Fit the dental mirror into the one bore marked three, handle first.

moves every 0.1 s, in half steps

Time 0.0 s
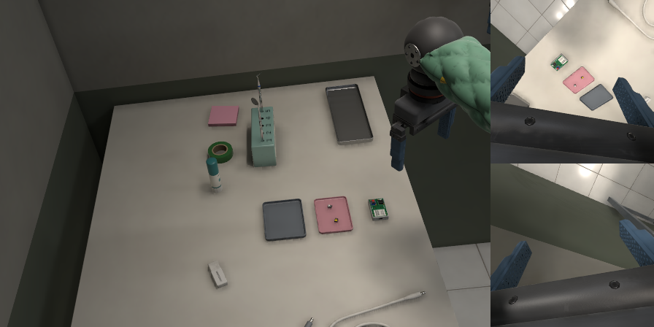C544 R640706571500600500420500440110e758697576 L557684442500600500420500440110e624640335

R504496499 L504496499500500500494
L496502509503498503500
L481510523508498508482
R502498500 L465522541512496514500
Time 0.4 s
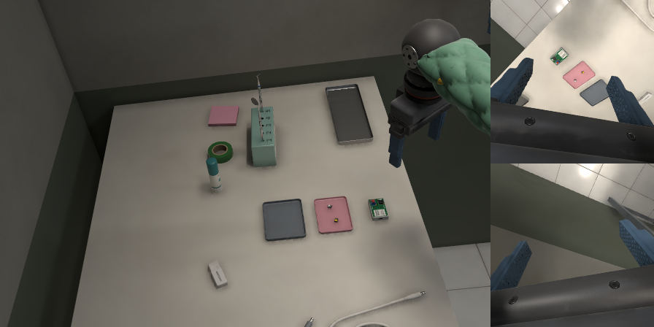C544 R640706571500600500420500440110e758697576 L554686445496600504420499439092e623640335

L452530559516492517487
L441536572522490522500
L434538577524490525486e464500537
L429542581524490525500e463506542
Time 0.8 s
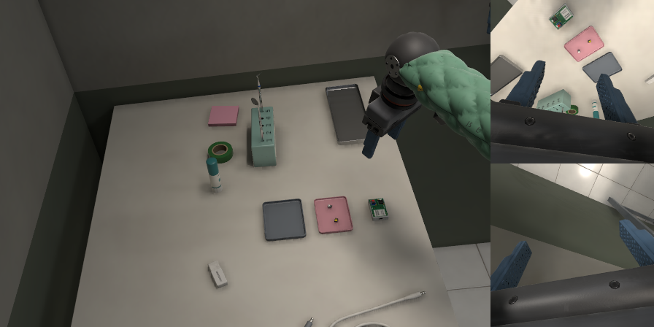C544 R640706571501600500420500440110e758697576 L541695460481597517425497434065e617641341

L428540579524490525487
L427540581527490526500
L426538579527490526486
L426538579527490526500
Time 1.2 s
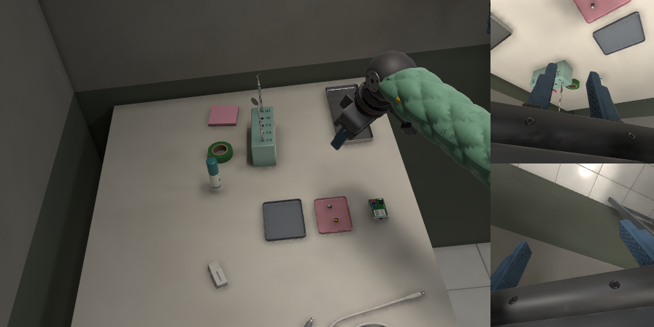C544 R640706571500600500420500440110e758697576 L525704477463588531431496428038e613648351

L425536580527490528492
L425536580525488529500
L425534580525488527500
L427530575524490525500
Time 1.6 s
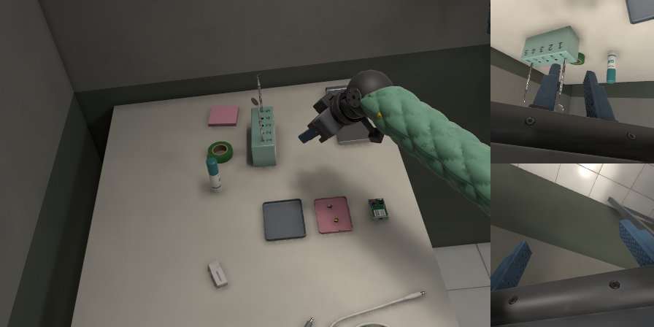C544 R640706571500600500420500440110e758697576 L508712493446573541437498422030e614667367

L433526563522492523500
L443522553519492520500
L456514541514494517500
L469504526511496512500
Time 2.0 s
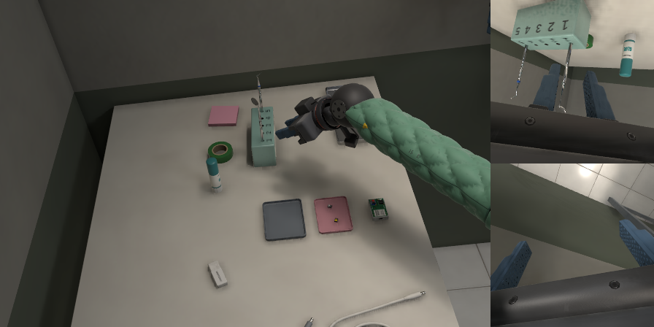C544 R640706571500600500420500440110e758697575 L496717504435560547441499419030e617681382

L483500514508496506500
L493498506
L500498500500498502500
hold
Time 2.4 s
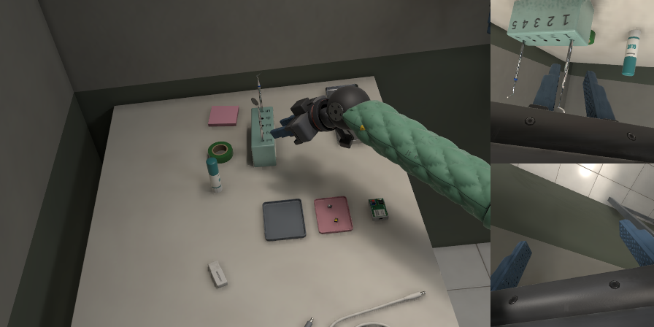C544 R640706571500600500420500440110e758697575 L494718505433558547442500418030e617684386

L502496500500500502500
hold
hold
L498500507
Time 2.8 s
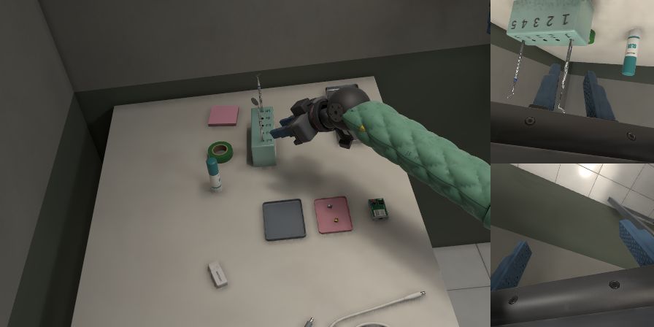C544 R640706571500600500420500440110e758697575 L494718505433557547442500418030e618684386

L490510517
L476516528
L463516536
L457508537
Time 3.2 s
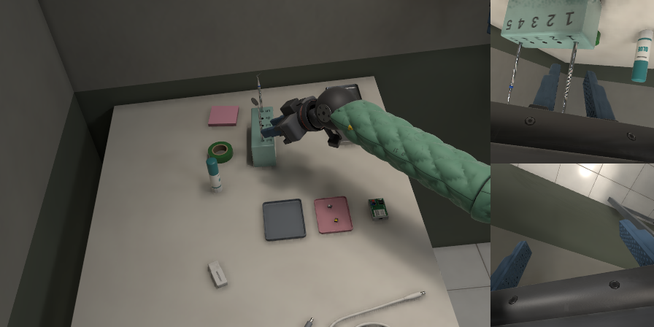C544 R640706571500600500420500440110e758697575 L487722512433557547442500418030e615685394

L462502532
L472496521
L486494512
L495494505
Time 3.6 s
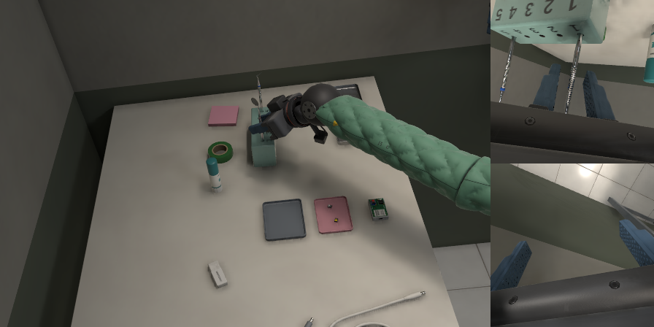C544 R640706571500600500420500440110e758697575 L481722516433557547442500418030e611684402

hold
L502496500
L502496500500500500470
hold
hold
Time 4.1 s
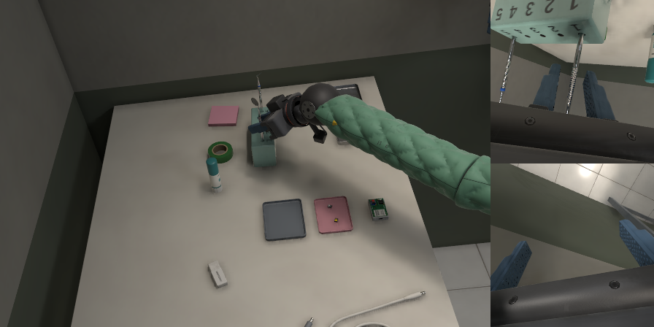C544 R640706571500600500420500440110e758697575 L481722516433557547442500418022e611684403

hold
hold
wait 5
L506492499
L507490496
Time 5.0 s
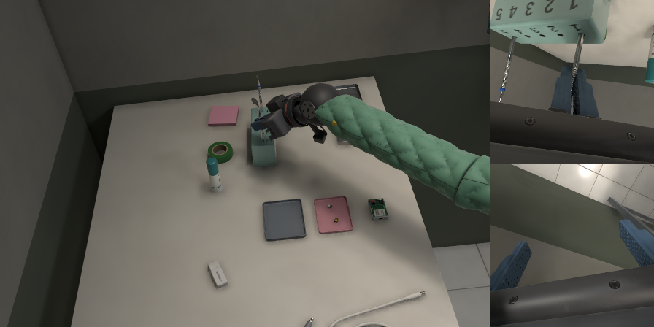C544 R640706571500600500420500440110e758697575 L481722516433557547442500418005e611684403

hold
hold
L506492499
L506484499
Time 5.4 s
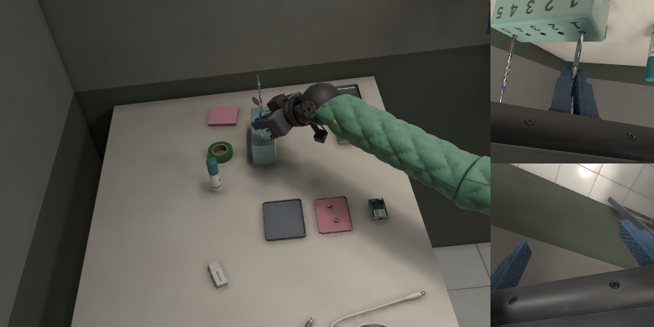C544 R640706571500600500420500440110e758697575 L481721516433557547442500418005e611684402

L506470499
L504456499
L504446499
L504440499
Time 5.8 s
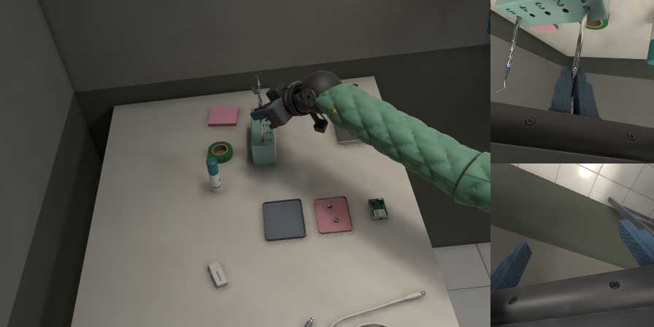C544 R640706571500600500420500440110e758697575 L481713516433557547442500418005e610681400

L504442499
L502448501
L503456503
L501468514
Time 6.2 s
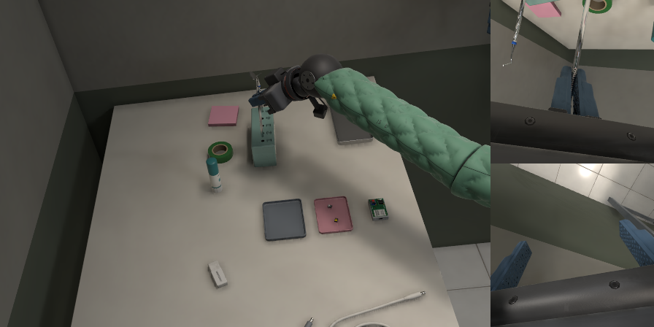C544 R640706571500600500420500440110e758697575 L481704516433557547442500418005e608678399

L503478528
L504488544
L504496552
L505504548
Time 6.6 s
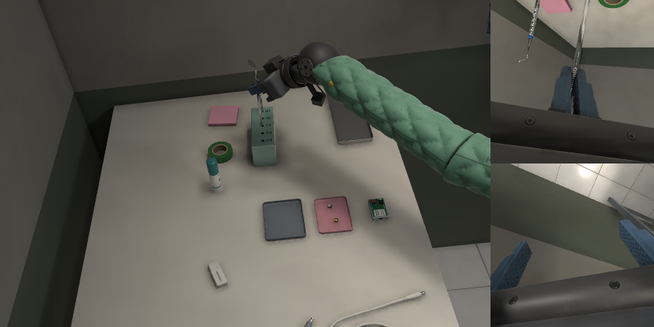C544 R640706571500600500420500440110e758697575 L481703526433557547442500418005e606679407

L505508536
L505510519
L504506507
L504502501
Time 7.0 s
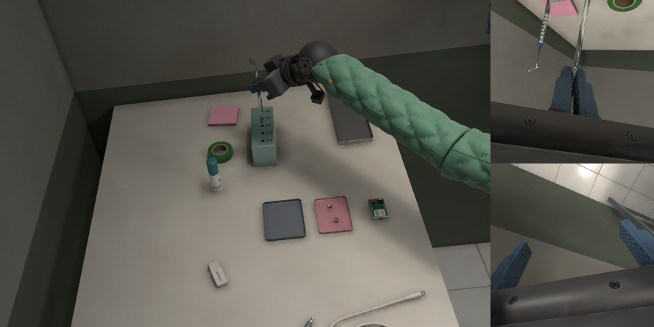C544 R640706571500600500420500440110e758697575 L481705530433557547442500418005e607681412

hold
hold
hold
L504496499
L504498499
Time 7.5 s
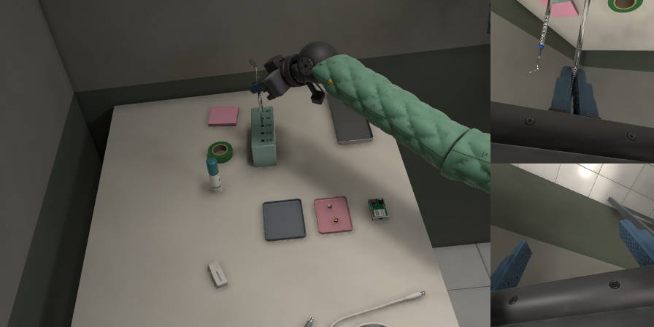C544 R640706571500600500420500440110e758697575 L482706530433557547442500418005e607681412

L504502499
L502506500
L504508499
L504506499
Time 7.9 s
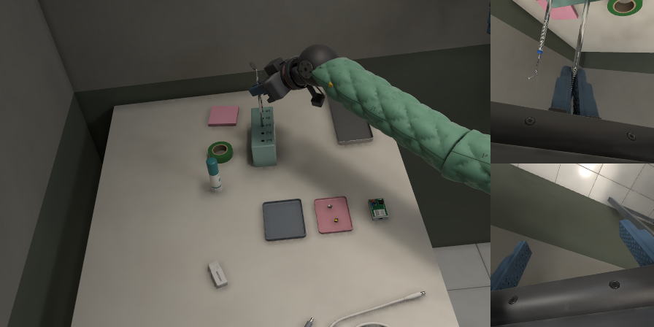C544 R640706571500600500420500440110e758697575 L482708530433557547442500418005e607682412

L504506499
L504508499
L504508499
L504508499
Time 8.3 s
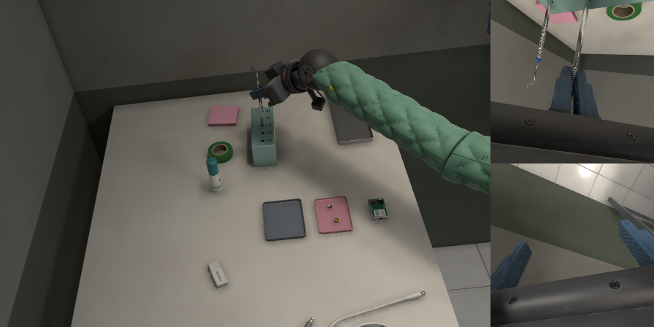C544 R640706571500600500420500440110e758697575 L482710530433557547442500418005e608682413

L502506500
L504506499
L504506499
L504508499
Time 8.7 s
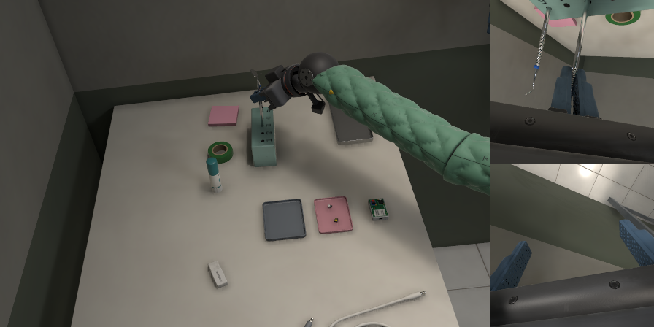C544 R640706571500600500420500440110e758697575 L482713530433557547442500418005e608683413

L502506500
L504506499
L504508499
L503508497
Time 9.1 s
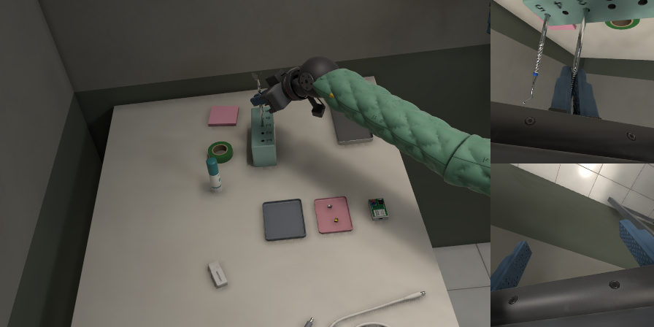C544 R640706571500600500420500440110e758697575 L482715530433557547442500418005e609684414

L503508497
L504506499
L504506499
L504506499
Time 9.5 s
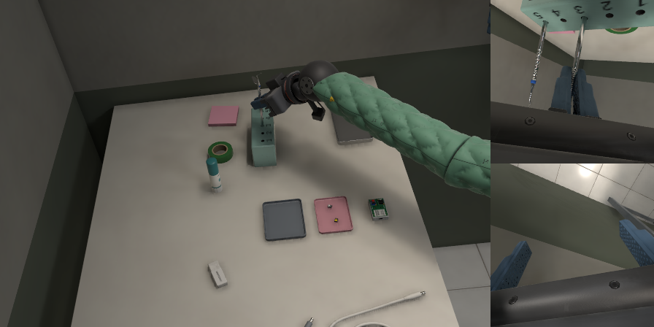C544 R640706571500600500420500440110e758697575 L481718530433557547442500418005e609684414

L504508499
L504508499
L504508499
L504508499
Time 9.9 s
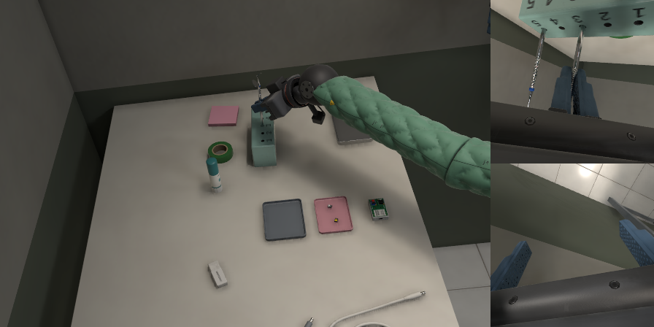C544 R640706571500600500420500440110e758697575 L481720530433557547442500418005e610685415

L504508499
L504506499
L504502499
L504498499
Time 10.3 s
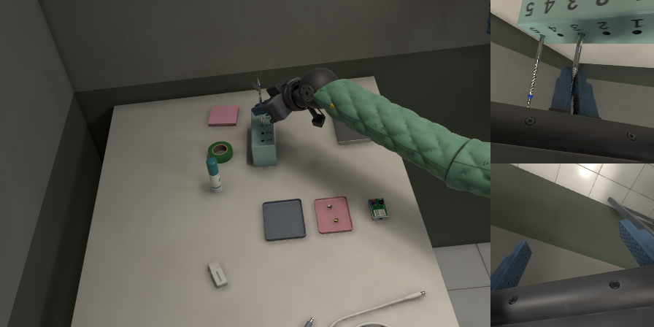C544 R640706571500600500420500440110e758697575 L481722530433557547442500418005e610686415

hold
hold
L504496499500500500531
hold
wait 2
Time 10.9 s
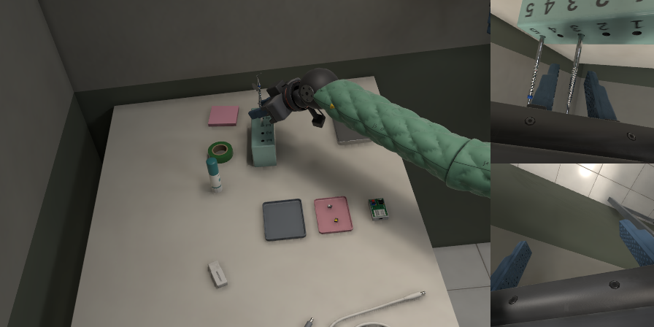C544 R640706571500600500420500440110e758697575 L482722530433557547442500418036e610686415

hold
hold
L508494498
L516494490
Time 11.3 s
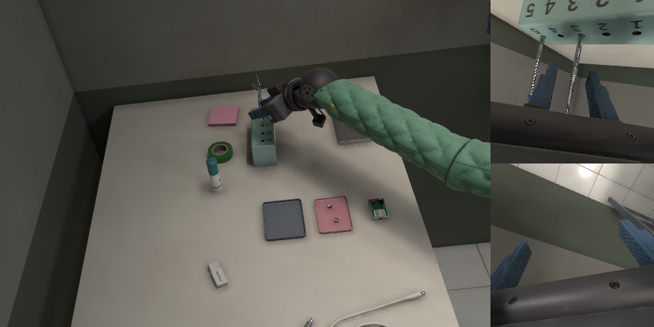C544 R640706571500600500420500440110e758697575 L482722530433557547442500418036e610686415

L530494480
L546490468
L556484460
L563476454
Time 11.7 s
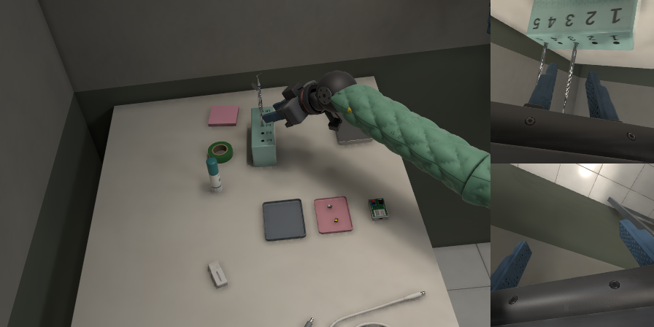C544 R640706571500600500420500440110e758697575 L492721523433557547442500418036e615688405

L563470456e517498442
L561466461
L549464466
L537468475
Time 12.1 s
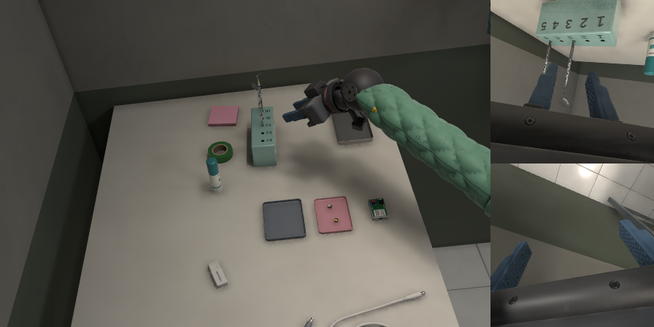C544 R640706571500600500420500440110e758697575 L503714515433557547442500418036e619688391

L527476483
L515488492
hold
hold
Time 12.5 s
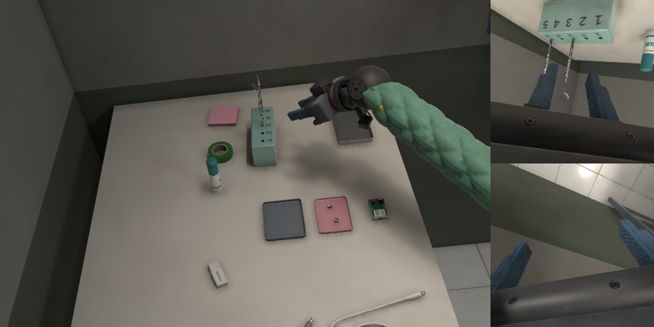C544 R640706571500600500420500440110e758697575 L505712513433557547442500418036e620687387

hold
hold
hold
hold
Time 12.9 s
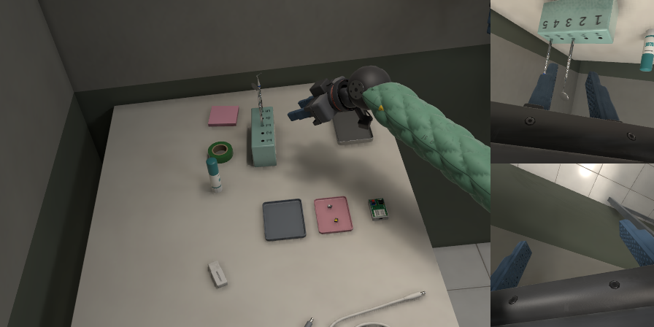C544 R640706571500600500420500440110e758697575 L505712513433557547442500418036e620687387

L504496499
hold
hold
hold
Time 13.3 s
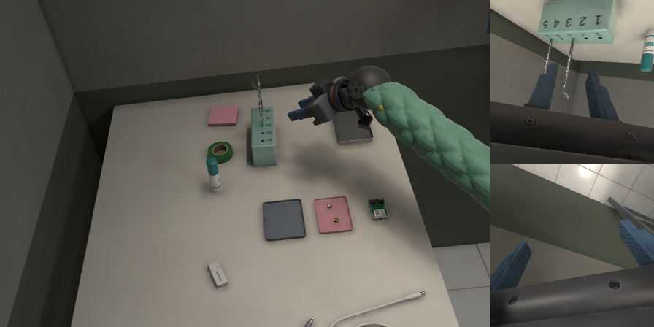C544 R640706571500600500420500440110e758697575 L505712513433557547442500418036e620687387

done
